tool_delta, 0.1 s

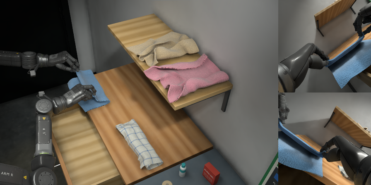R -223 935 993, 59 68 44, 54 -74 41, 0, tips 13 45 122, 24 52 126, 6 63 123, -10 43 56, -22 42 51. L -312 928 1177, 73 68 5, -68 73 -6, 0, tips 15 -38 125, 25 -50 126, 9 -52 127, -10 -43 56, -22 -42 51. Base. Camera 1771, 0 68 73, 100 1 0

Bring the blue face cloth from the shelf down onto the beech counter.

R503483500497500500500t504515494i496488495m500495498r500500500l500500500 L504517501504500500500t502475490i495513495m497513493r500500500l500500500
